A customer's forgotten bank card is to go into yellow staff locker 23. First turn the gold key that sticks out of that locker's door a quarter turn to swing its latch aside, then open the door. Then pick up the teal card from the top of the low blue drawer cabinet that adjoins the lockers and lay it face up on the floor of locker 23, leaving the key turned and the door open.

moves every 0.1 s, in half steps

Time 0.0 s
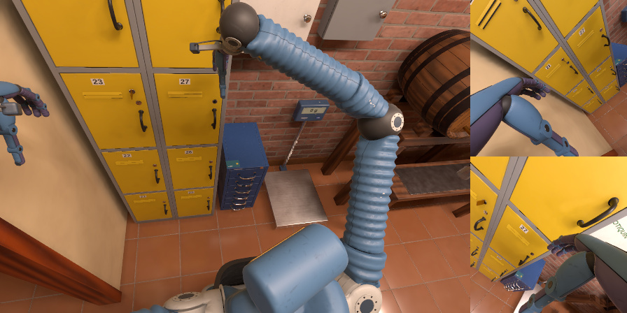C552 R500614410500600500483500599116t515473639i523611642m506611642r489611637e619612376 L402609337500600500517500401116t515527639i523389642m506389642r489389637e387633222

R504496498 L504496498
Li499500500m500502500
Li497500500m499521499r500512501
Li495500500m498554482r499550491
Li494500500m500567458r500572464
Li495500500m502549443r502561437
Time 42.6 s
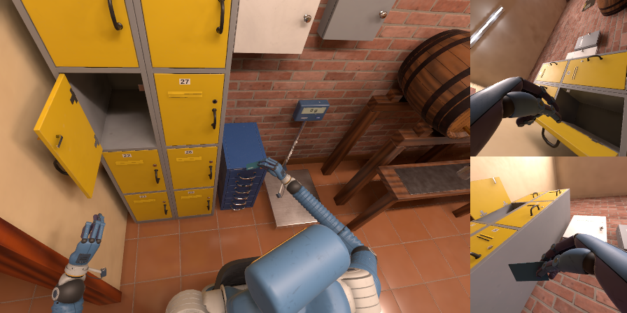C552 R565778450415519549483402510000t515535644i524547642m506548642r490544637e692791332 L401717336483500599443582490000t515467644i523450643m499465581r488468571e424761167

R433450422498506496500
R431450426498506496500
R427450430498508496500
R424450435498508498500
R422448439498506498500
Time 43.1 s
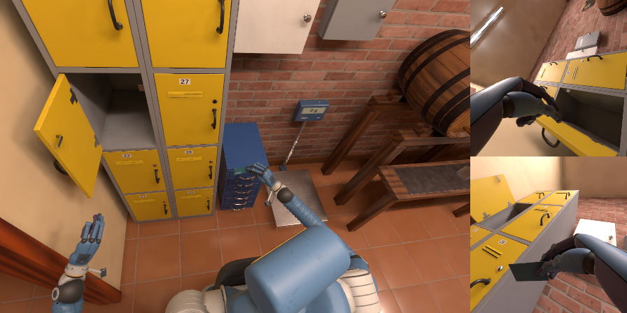C552 R546766432419524554481403514000t515535644i524547642m506548642r490544637e684801324 L401717336483500598443582490000t515467644i522450643m499465581r488468571e424762167

R418450441498506496500
R416450445498506496500
R413452449498506496500
R411452453498506496500
R409452456498506496500 Li499500500
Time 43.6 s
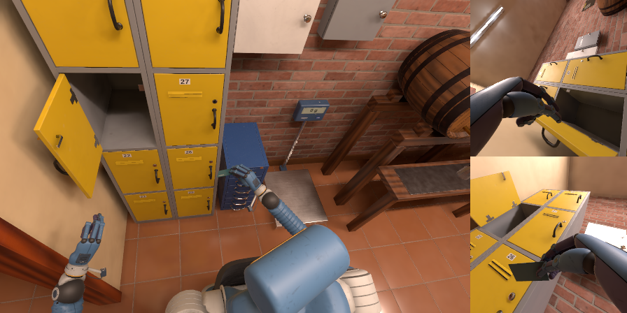C552 R522754419424528558477404517000t515535644i524547642m506548642r490544637e663812324 L401717336483500598443582490000t515467644i522450643m499465581r488468571e424762167

R407452460498506496500
R406452464498506498500t502512499i498493497r500498499
R406452468498506498500
R404454470498506498500 Lm499500500
R402454474498506496500
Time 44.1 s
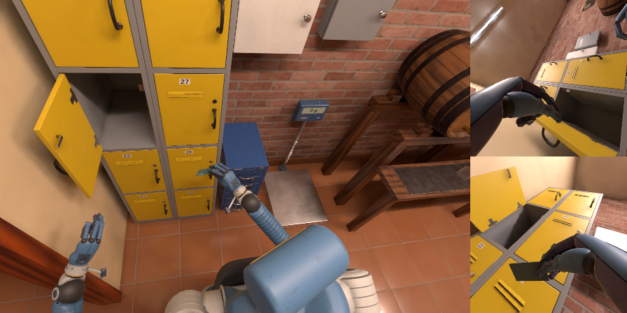C552 R496743410428532562476405521000t515535644i523548642m506548642r490544636e630821326 L401717336483500598443582490000t515467644i522450643m499465581r488468571e424761167

R402456476498506496500 Li501500500
R402456476498504498500
R402454478498504498500e370490502
R400454478496506496500e389478527
R400454478496506496500e413464554
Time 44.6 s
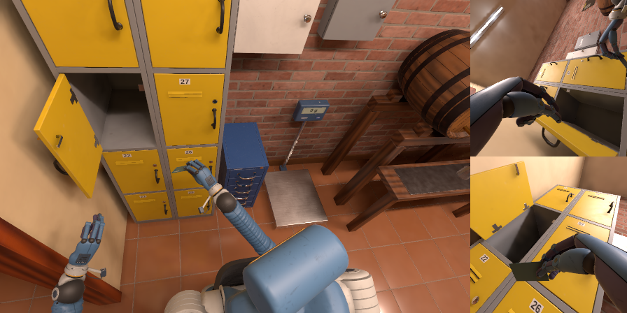C552 R469732405432536564474407525000t515535644i523548642m506548642r490544636e597819329 L401717335483500598443582490000t515467644i523450643m499465581r488468571e424761167

R403456480498506498500e430454571
R403456482498506498500e437444582
R399458484498506498500m499497499e438432592 Li499500500
R397458492498504498500e440420600
R398460504498504498500e442408604
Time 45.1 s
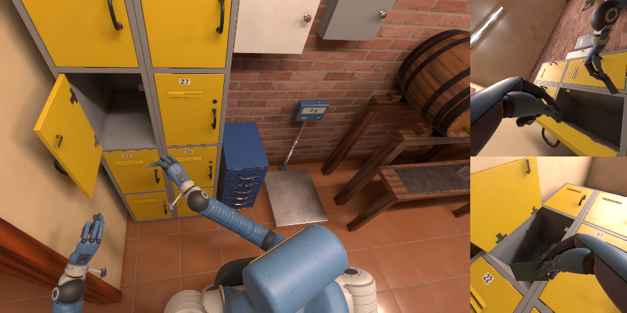C552 R442722402436539567474408528000t515535644i523548642m506548642r490544636e579803351 L401717336483500598443582490000t515467644i522450643m499465581r488468571e424761167

R403466518498504496500e451396605
R410472528e460388603
R420478539498502498500e472382600
R429484549e478378594 Lr499500500
R436486558e483374585
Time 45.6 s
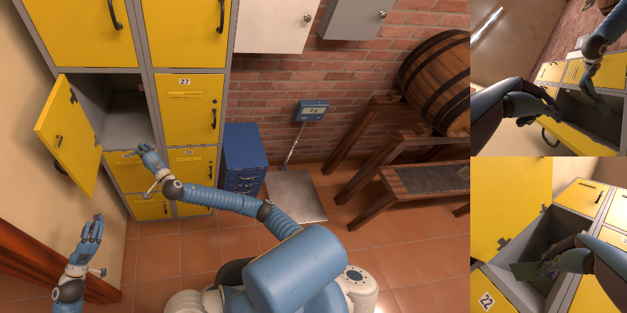C552 R419717412439540568473409530000t515535644i523548642m505548642r490544636e570774378 L401717336483500598443582490000t515467644i522450643m499465581r488468571e424761167

R440492566500500500500e485372577 Li501500500
R446496572e486370567
R453500575e485374555 Lr501500500
R457498579498500498500e483374543
R459502579e474378532 Li499500500
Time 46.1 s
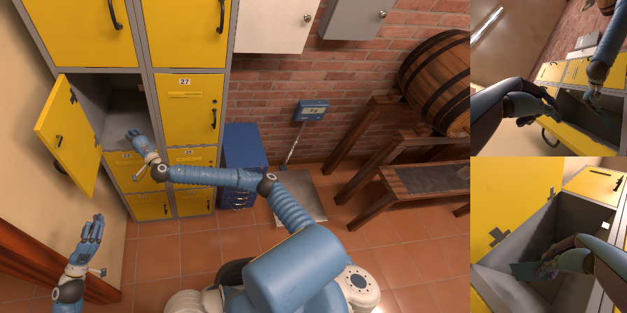C552 R405717432440541569473409530000t515535644i523548642m505548642r490544636e567740395 L401717336483500598443582490000t515467644i523450643m499465581r488468571e424761167

R459502577e467380520
R459502577e454394505
R460502573e451434489
R466508564e449476479
R475522544e457506479
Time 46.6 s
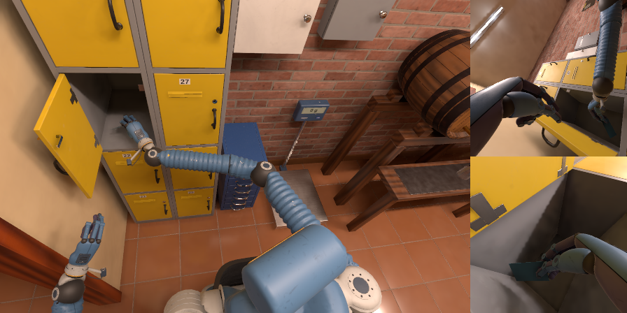C552 R394719451440541569473409530000t515535644i523548642m505548642r490544636e557718396 L401717336483500598443582490000t515467644i522450643m499465581r488468571e425761167

R487530521e473520482
R498526504t501511498r500497499e483520489
R504508500e490510493
R504500498e490504495
hold
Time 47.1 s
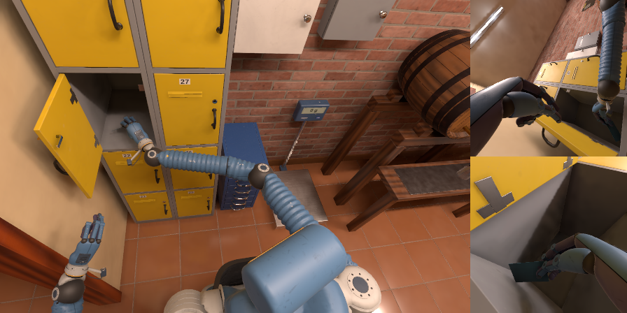C552 R393724453440541568472409531000t515535644i523548642m505548642r489543636e555721394 L401717336483500598443582490000t515467644i522450643m499465581r488468571e424761167

hold
R502506498t500509500i498494498m500499500
R504518496t500507500i498495498
R504524496500500502500t500506500i499496498
R504524498t500504500r501499500
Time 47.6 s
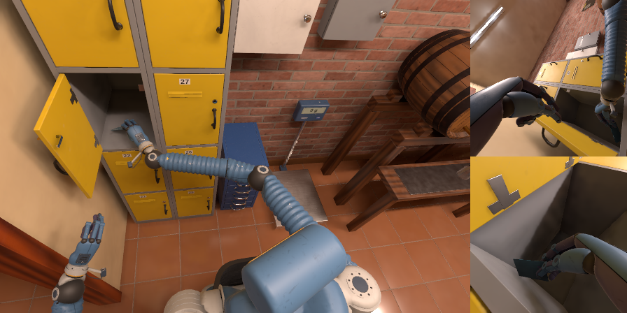C552 R393728452439541568473409531000t515534644i523550643m506548643r489542636e555723394 L401717336483500598443582490000t515467644i522450643m499465581r488468571e424761167

R504522496i499495498m500499500 Lm499500500
R504518496t501504500r500502501e492510493
R504510498
R502502498
Rm500499499
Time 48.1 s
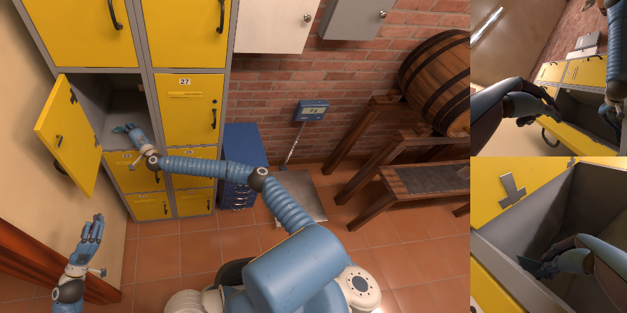C552 R393732452439541568473409530003t515532644i523550643m506549644r490543637e555726393 L401717336483500598443582490000t515467644i522450643m499465581r488468571e424761167

hold
Rt501504499i499496498
R504492498t500501500i500499500m500499500 Li501500500
R506490496t500500501i500501500m500500501
R508488494t500499500m500501500r500501500
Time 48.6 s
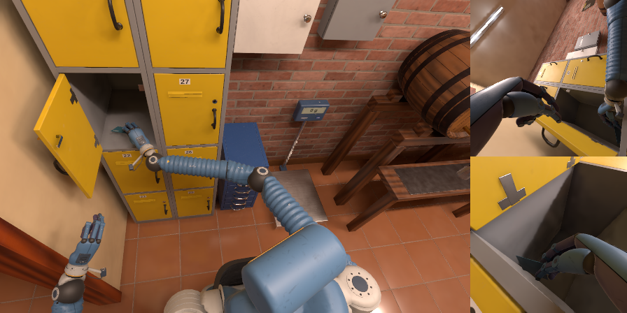C552 R393732452439541568473409531005t515531645i523552644m506550644r490543637e555726393 L401717336483500598443582490000t515467644i523450643m499465581r488468571e424761167

R509490491t500499500i500501500r500502500
R513492485t500499500i500501500m500502500r500502500 Li499500500
R519494481t500497501i500503500m500503500r500504500
R521494479t500497500i500504499m500504499r500505500
R522492475m500504499r500508500e514500507
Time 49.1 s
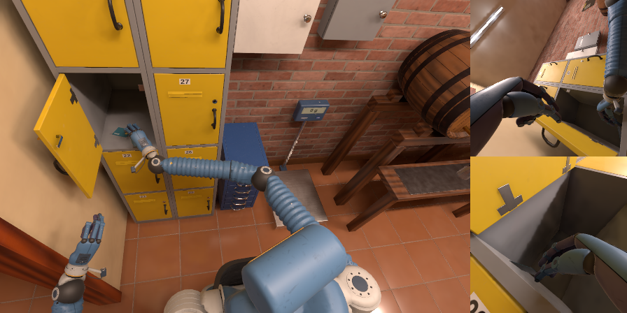C552 R397731448439541568473409531012t515527645i523555643m506554643r490549637e559727395 L401717336483500598443582490000t515467644i522450643m499465581r488468571e424761167

R528488466t500500499i500501499r500508501e523498511
R535484458t500499500i500502500m500503500r500508501e529502512
R541482449m500502499e533504512
R544480441t500499500e535504512
R550478429t500496500i500503500m500503500r500504500e539502514
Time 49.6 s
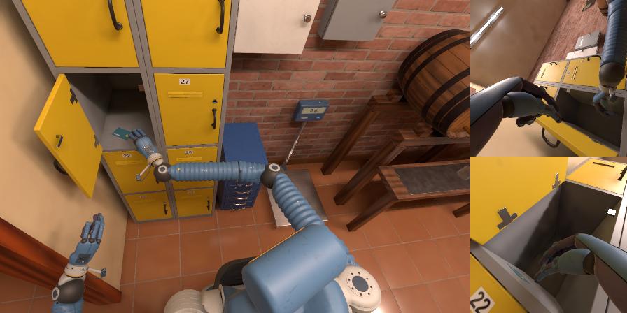C552 R407727435439541568473409531016t515526645i523558643m506557642r490558638e569726399 L401717336483500599443582490000t515467644i522450643m499465581r488468571e424761167

R555478418t500498500i500502500m500502500r500502500e539504514
R559476414t500495500i500505500m500505500r500505500e537504512
R557476412t500499500i500501500m500501500r500501500e535502510
R557474412t500496500i500504500m500504500r500504500e529502508
R557476412t500498500i500501500m500501500r500501500e524504506
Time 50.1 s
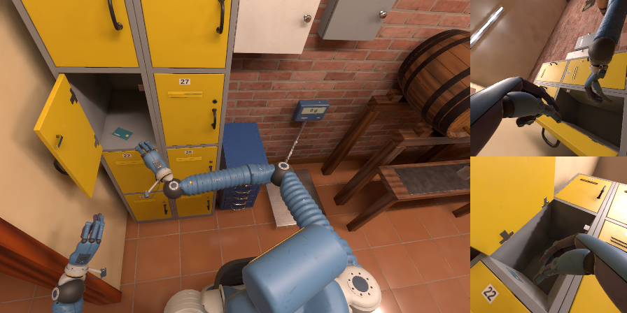C552 R422722412439541568473409530026t515521645i523562643m506562642r490563638e580727403 L401717336483500599443582490000t515467644i522450643m499465581r488468571e424761167

R559476412t500495500i500505500m500505500r500504500e520504505
R557474412t500498500i500501500m500501500r500501500e516502503 L502496498
R555476416t500496500i500504500m500504500r500504500e512502503
R549478423t500498500i500501500m500501500r500502500e506502502
R538484441t500495500i500504500m500505500r500505500e502502500
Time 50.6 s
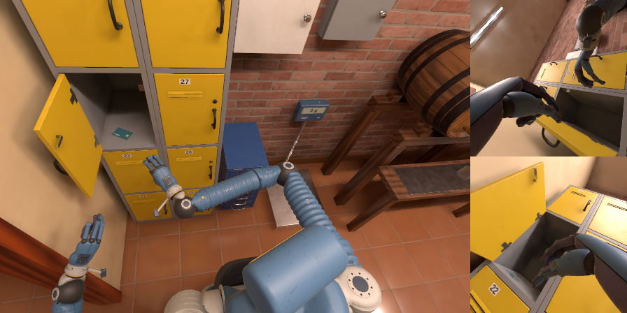C552 R436717391439541568473409530035t515516645i523566643m506566642r490567638e585727404 L401717335483500599443582490000t515467644i522450643m499465581r488468571e424761167

R526486462t500493500i500507500m500507500r500507500
R513492481m500507500
R506496494
hold
hold
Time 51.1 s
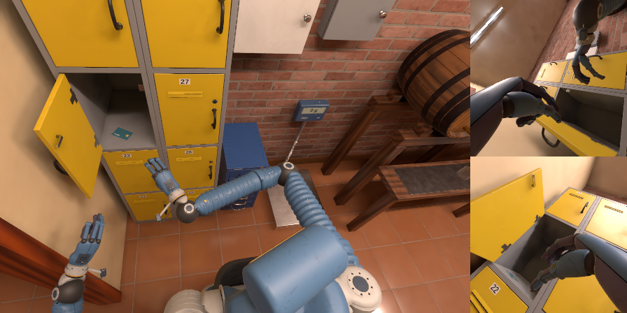C552 R438716388439541568473409531049t514510645i523573643m506574642r490574638e586728404 L401717336483500598443582490000t515467644i522450643m499465581r488468571e424761167

R502496498
hold
hold
hold
hold
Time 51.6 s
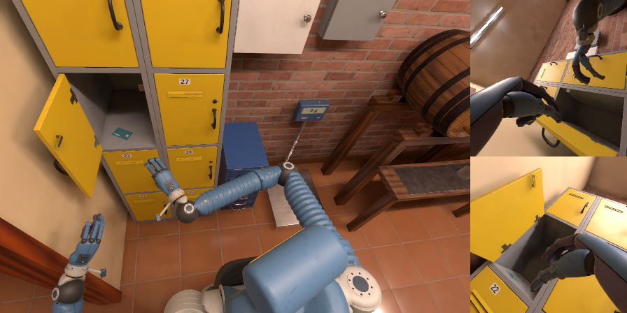C552 R438716388439541568473409531049t514510645i523573643m506574642r490574638e586728404 L401717335483500598443582490000t515467644i522450643m499465581r488468571e425761167

Li499500500
hold
hold
hold
Lr499500500
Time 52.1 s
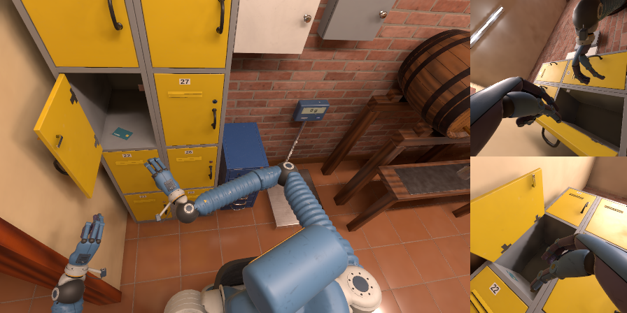C552 R438716388439541568473409531049t514510645i523573643m506574642r490574638e586728404 L401717335483500598443582490000t515467644i522450643m499465581r488468571e425761167

hold
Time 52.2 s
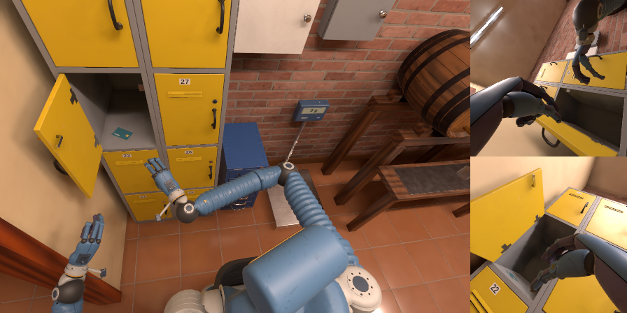C552 R438716388439541568473409531049t514510645i523573643m506574642r490574638e586728404 L401717335483500598443582490000t515467644i522450643m499465581r487468571e425761167

Li501500500
hold
Lr501500500
hold
hold
Li499500500
hold
hold
hold
hold
hold
hold
hold
hold
hold
hold
hold
Li501500500
hold
hold
hold
Li499500500
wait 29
Lr501500500
hold
hold
hold
hold
hold
hold
Lr499500500
hold
hold
hold
hold
hold
hold
Lr501500500
hold
hold
hold
hold
hold
hold
hold
hold
hold
hold
Lr499500500
hold
hold
hold
hold
Lr501500500
hold
hold
hold
hold
hold
hold
hold
hold
Lm500501500
Lm500501500
Lm499500500
Lm499500500
hold
hold
hold
hold
Lm500500501
Lm500500501
Lm500501500
Lm500500499
hold
hold
hold
hold
hold
hold
hold
hold
hold
hold
hold
hold
hold
hold
hold
hold
Li499500500
hold
hold
hold
hold
Lm499500500
hold
hold
hold
Li501500500
hold
hold
hold
hold
hold
hold
hold
hold
Li499500500
done
